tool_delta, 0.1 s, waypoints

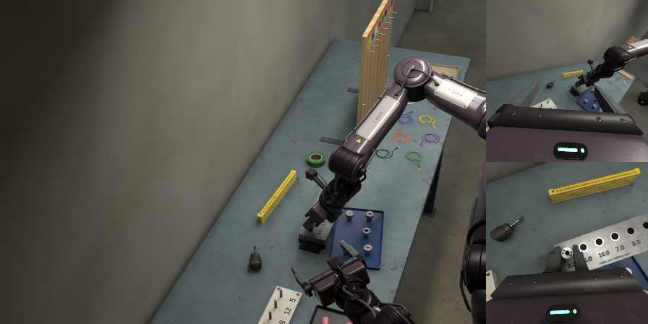R 116 1285 1327, -39 87 31, 62 0 79, 23. L 108 1063 980, -32 27 91, 90 -21 38, 110. Camera 1354, -4 62 78, 100 6 0

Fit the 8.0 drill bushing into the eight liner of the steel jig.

R496500507500499501489 L500501500500500500500
